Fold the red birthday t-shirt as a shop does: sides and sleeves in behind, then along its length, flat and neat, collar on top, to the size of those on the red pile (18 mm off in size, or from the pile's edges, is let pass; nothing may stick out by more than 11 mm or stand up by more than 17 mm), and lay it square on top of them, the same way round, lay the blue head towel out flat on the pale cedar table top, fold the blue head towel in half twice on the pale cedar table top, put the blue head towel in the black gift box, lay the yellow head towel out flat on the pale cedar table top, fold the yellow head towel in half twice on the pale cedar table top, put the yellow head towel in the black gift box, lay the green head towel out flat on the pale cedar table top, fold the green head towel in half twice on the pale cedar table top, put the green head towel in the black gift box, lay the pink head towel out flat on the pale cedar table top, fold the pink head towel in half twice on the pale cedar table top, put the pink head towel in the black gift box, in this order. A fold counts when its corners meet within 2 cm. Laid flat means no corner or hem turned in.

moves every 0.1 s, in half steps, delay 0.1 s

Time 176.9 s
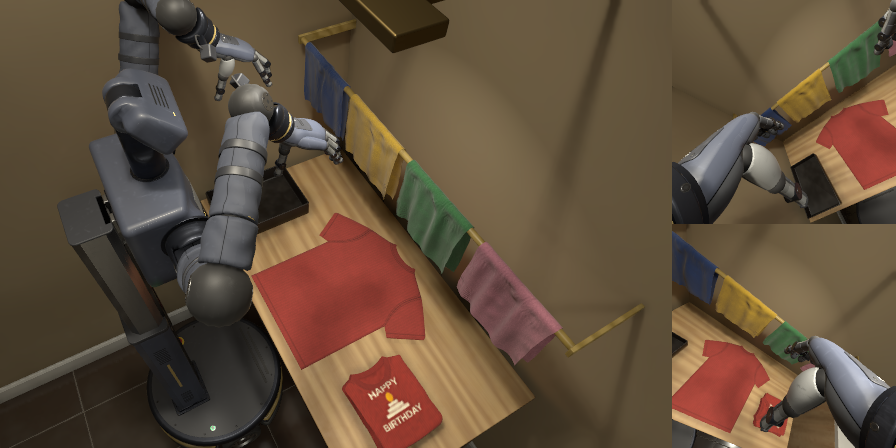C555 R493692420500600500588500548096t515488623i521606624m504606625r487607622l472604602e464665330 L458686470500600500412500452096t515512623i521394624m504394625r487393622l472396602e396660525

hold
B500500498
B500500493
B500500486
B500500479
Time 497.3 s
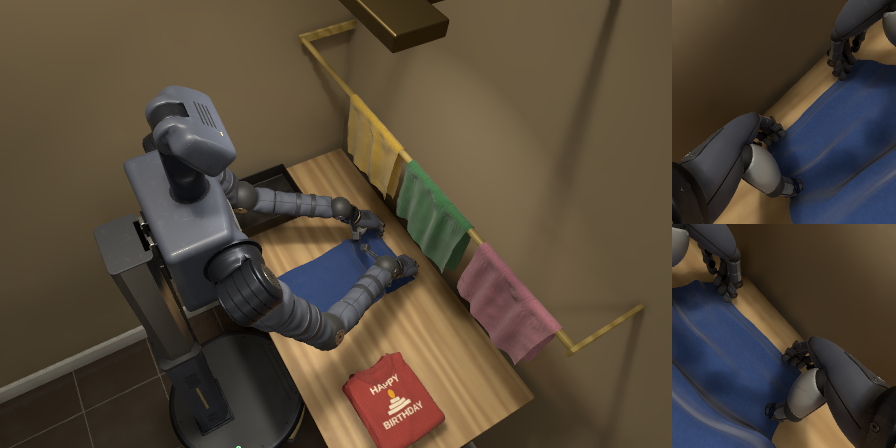C555 R568864455502600501572498569070t515504624i521589625m504589625r488590622l473590609e506795374 L545864493502600501406502467070t515496624i521411625m504411625r488410622l473412610e443796481

hold
R501502498 L500502500
R501504498 L500504500
R500506500 L500506500
R498508499t500501501 L500506500
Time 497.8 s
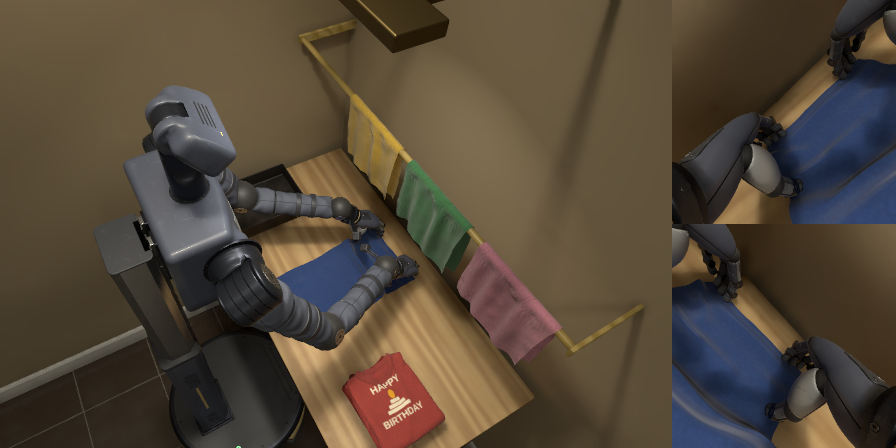C555 R568864455502600501572498569070t515504624i521589625m504589625r488590622l473590609e506795374 L545864493502600500406502467070t515496624i521411625m504411625r488410622l473412610e444796481

L500506500
Rt501501501 L500508500
Rt501501500
hold
R500510500 L498510499
hold
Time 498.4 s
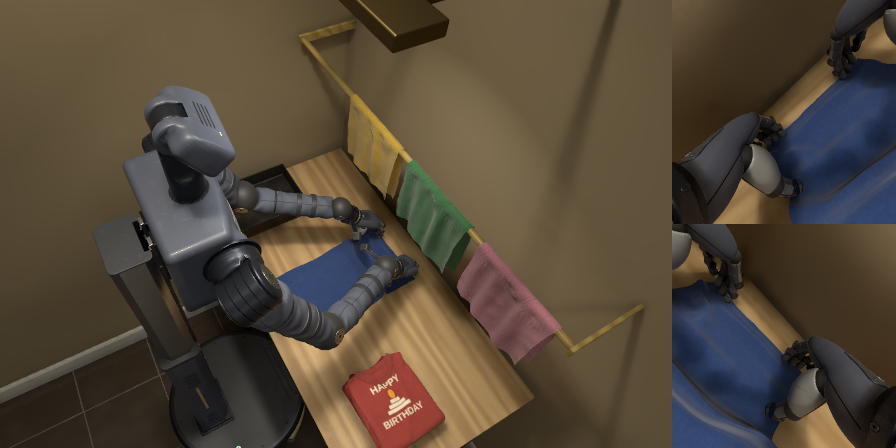C555 R568864455502600501572498569070t514504624i521589625m504589625r488590622l473590609e506794374 L545864493502600500406502467070t515496624i521411625m504411625r488410622l473412610e444796481

hold
Rt502501500
Lt501499501
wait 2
Rt501505500i500499500m500499500r500494500l499496500 Lt501496500i500503500m500501500r500506500l500502500
R499510497t501512500i500495500m500497500l499496500 L497510501t501489500i500506501m500503500l500502500
Rt501518500i500491500m500495500l499497500 L497510501501500498500t501482499i500509500m500505499l500501499
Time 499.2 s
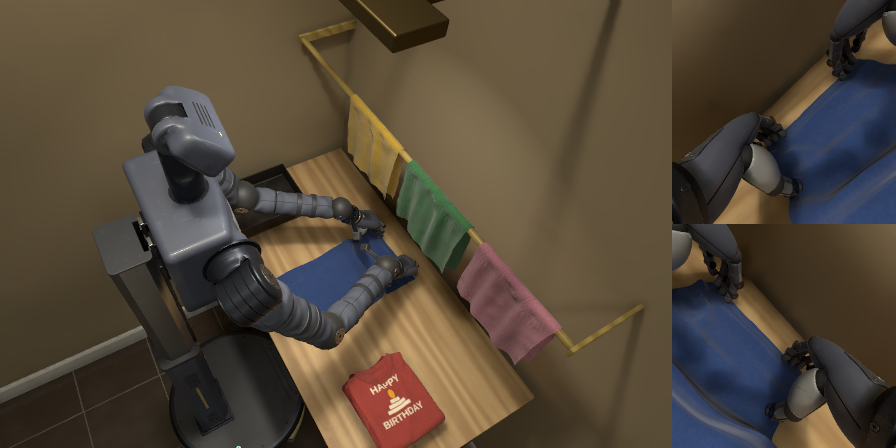C555 R568864455502600501572498569069t515504624i521589625m504589625r488587622l473587610e506794374 L545864493502600500406502467069t514496625i521412625m504411625r488413622l473415610e444796481

Rt501520499i500491500m500494500r500497500l500500499 Lt501481499i500509500m500505500r500502500l499499498
Rt501519498i500491499m500493499r500495500l499499498 Lt502483498i500508499m500506499r500504500l499501498
R504510502503500499500t501512498i500493499m500493499r500493500l499496498 Li500507499m500507500r500508500l499506498
R502510501t501505500i500496500l500493499 Lt501495500l499504499
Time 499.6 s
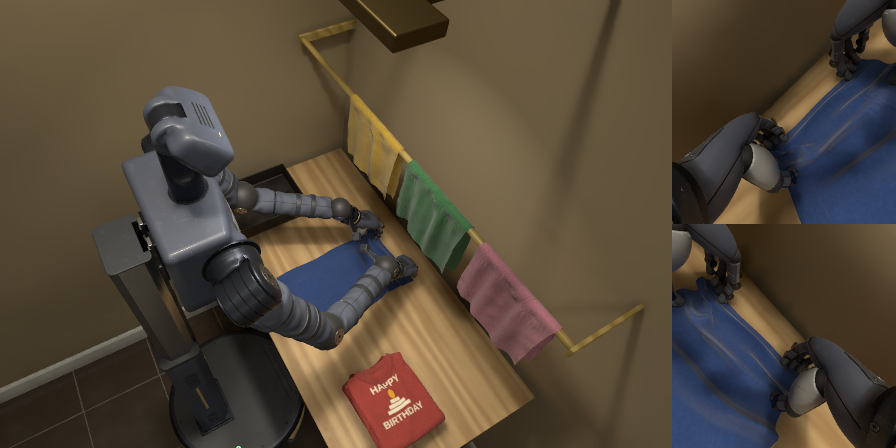C555 R568864454502600501572498569041t515523623i521578625m504581625r488581622l473582611e506795374 L545864493502600501406502467043t515478623i521423625m504418625r488418622l473418609e444796481

Rt500495501i500501500m500500501r500499500l500501499 Lt500503501i500499500m500501500r500501500l500499500
Rt500490502i500504501r500502500l500504500 Lt500509502i500495501m500499501r500497500l500496500
Rt500488502i500505501r500503500l500505500 Lt500511501i500494501m500498501r500496500l500496500
Ri500501500m500499500r500501500l500501500 Lt500510501i500498500m500501500r500499500l500499500
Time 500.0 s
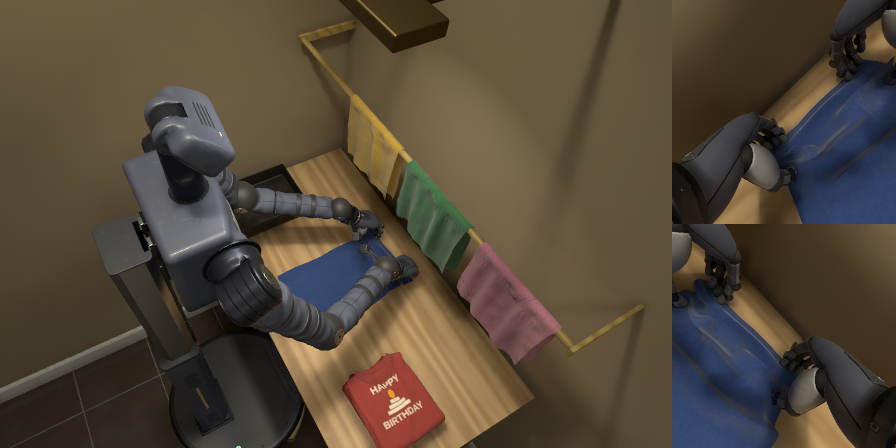C555 R568864455502600503572497569042t515523623i521579626m504580625r488579622l472582609e506795374 L545864493503600501406503467043t515479624i521421625m504420625r488420622l472418609e444796481

R497512496t500489501 Lt500509501m500501500l500501500
Rt500491501i500497500m500497500r500498500l500497500 Lt500506501i500503500m500503500r500503500l500503500
Lt500498500i500501500m500501500r500506500l500506500
Rt500492501i500499500r500498500 Lt501492499i500503500m500501500
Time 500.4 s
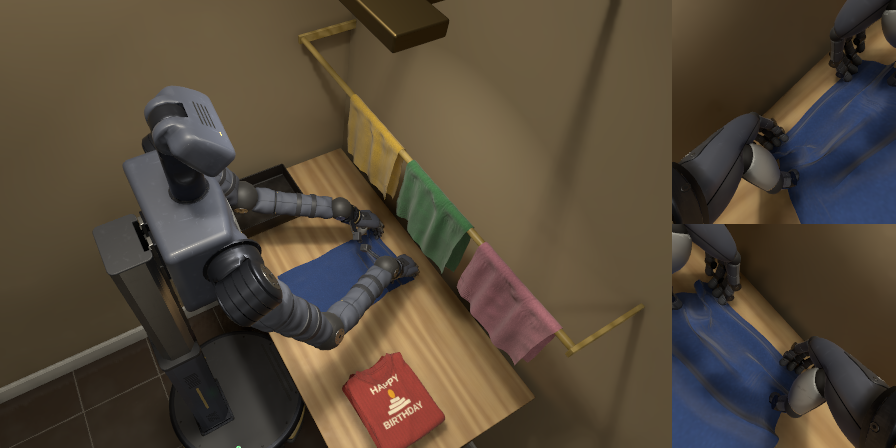C555 R568864455502600503572497569044t515518624i521577626m504577625r488578622l473580609e506795374 L545864493502600501406503467045t515482624i521422625m504422625r488423622l472421609e444796481

L498512499501500498500t501487498i500505499m500502499
Lt501490499r500502500l500502500
Lt501495500i500502500m500502500r500502500l500502500
Rt501493501 Lt500500501r500503500l500503500
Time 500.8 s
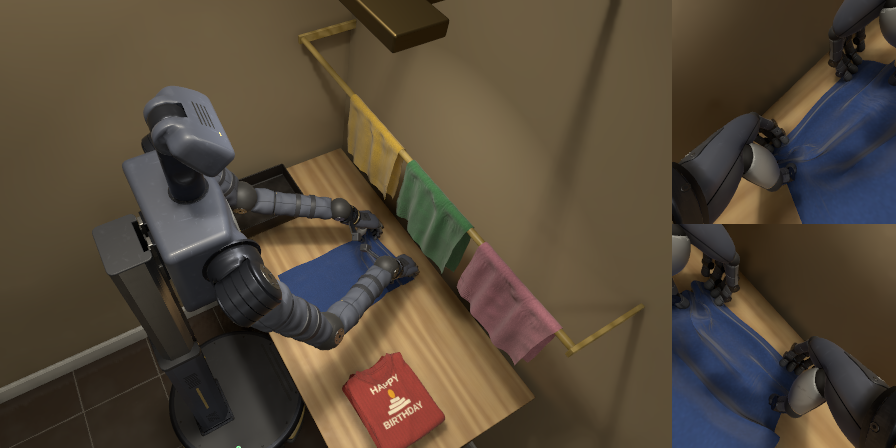C555 R568864455502600502572497569045t514517624i521577625m504577625r488578622l473579610e506795374 L545864493503600501406503467033t515473623i521427624m504424625r488426622l472424609e444796481

Lt500502501l500503500
Lm500501500r500502500
Lr500502500l500502500
Rt501495500 Lt500502501m500501500
L497510501
R498514495501500498500t501499500r500496500l500496500
Rt501508499i500496500m500498500r500494500l500494500 Lt500504500r500498500l500498500
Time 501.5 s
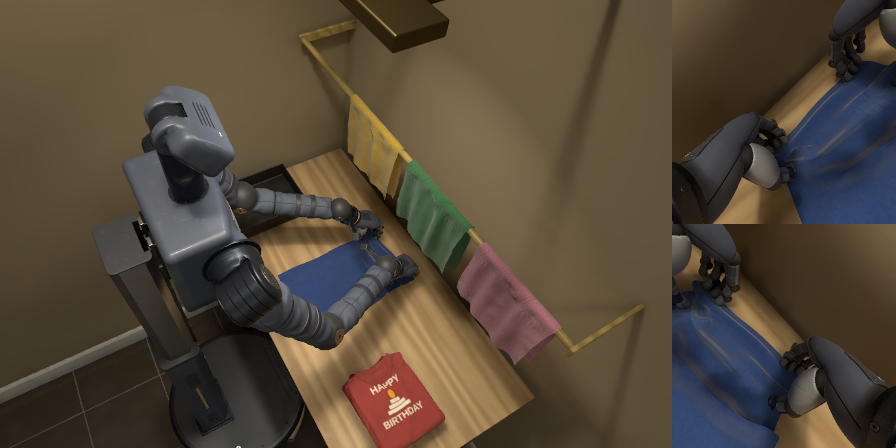C555 R568864455502600502572497569046t515515625i521577625m504577625r488577622l473579610e506795374 L545864493503600501406504467032t515473624i521426625m504426625r488431622l472429609e444796481

R498512495t501515498i500493499m500496499 Lt500505500i500501500m500501500r500497500l500497500
Rt501519497i500491499m500495499r500497500 Lm500502500r500496500l500496500
R501510498501500498500t501517497i500492499m500495499r500497500l500497500 L497510501500500500500t500504501m500501500r500501500l500501500
Rt501511497i500493499m500494499r500495500l500495500 L496510500501500498500t501497500i500502500r500503500l500503500
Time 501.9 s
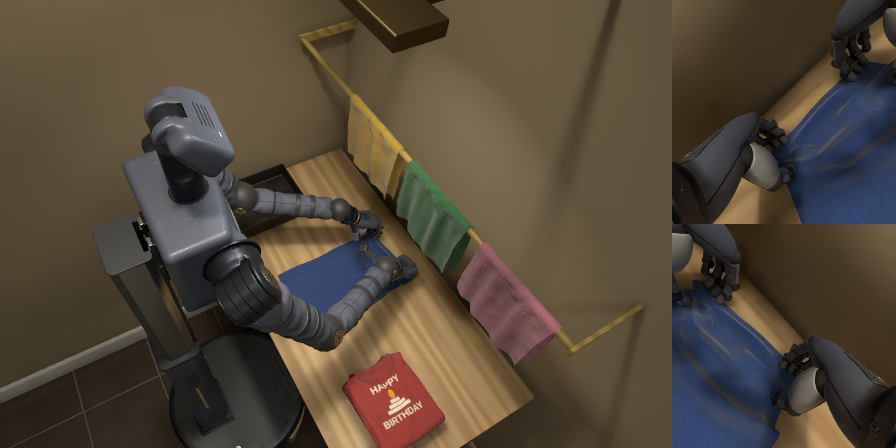C555 R568864454503600503572496569026t516530622i521569624m504572624r488571622l472574610e505795373 L545864493504600501406504467032t515474623i521427625m504427625r488427622l472425609e443796481

R498506499t501507498i500494499m500494499r500494500l500494500 Lt501490498i500505499m500502499
R496506498501500498500t500505499i500495499m500495500r500495500l500495500 Lt502486497i500507499m500503499
R498508499i500496500m500496500r500496500l500496500 L496510500t501487497i500507499m500504499r500501500l501501500
Rt500503500i500497500m500497500r500497500 L497508501501500498500m500503500r500502500l501502500
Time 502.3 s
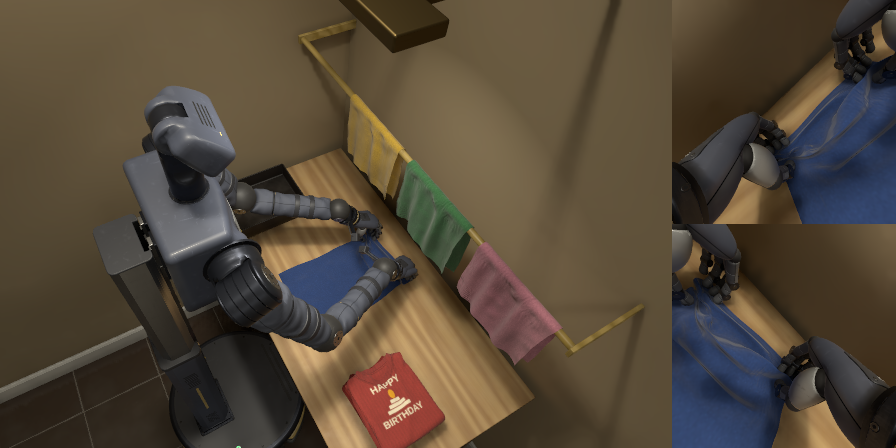C555 R568865454504600504572495569010t516539620i521562623m504566624r488565622l472567610e505795373 L545865493505600502406505467019t516464621i521432624m504429624r488431622l472429609e443797481

R499508497500500500500t500503500i500496500m500497500r500497500l500497500 L496508500t500495499i500504499m500503500r500503500l500503500
Rt500503499m500497500r500497500l500497500 L496510500t500496500i500504500m500503500r500503500l500503500
R498508495500500500500t500503499i500496499m500497500r500497500l500497500 L496510500m500503500r500503500l500503500
R498510495t500503499m500497500r500497500l500497500 L496510500500500500500t500497500i499504500m500503500r500503500l500503500
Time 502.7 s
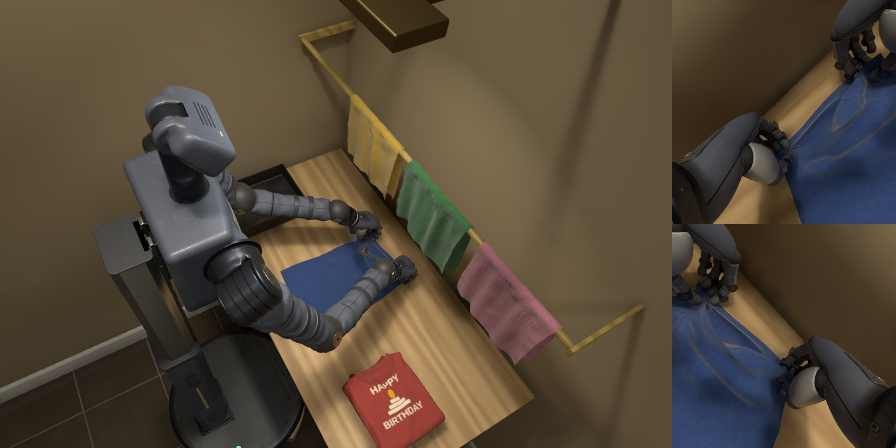C555 R568865455505600504572493569004t516542620i521559624m504563624r488562622l472564610e504796373 L545865493506600502406506467010t516459620i521436624m504432624r488433622l472431609e442797481

R500510496500500500500t500503500m500497500 L496512500t500496499i499505499m500504500r500503500l500503500
R498510495i499497500 Lr500503500l500503500
Rt500503499m500497500r500499500l500499500 L493512501t500495499i500505499m500504500
Rt500504499i500496499r500498500l500498500 L493514501i500505499r500502500l500502500
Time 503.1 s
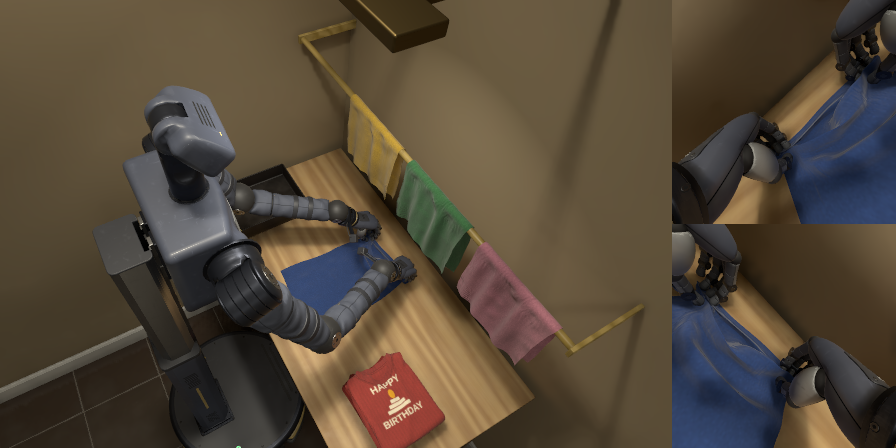C555 R568865455506600505572492569002t516543620i521558623m504561624r488559622l472561610e504796372 L545865493507600502406508467006t516458621i521437624m504435624r488437622l472435609e442797480

R500512496500502500500i500495499m500497500 L493514501502498501500
R498512495t500505499r500498500 Lt501494498i500506499m500504500r500502500l500502500
Ri500495499m500497500l501498500 L493514501499500502500
Rt500506498i500494498r500498500 L493514501499500502500r500502500
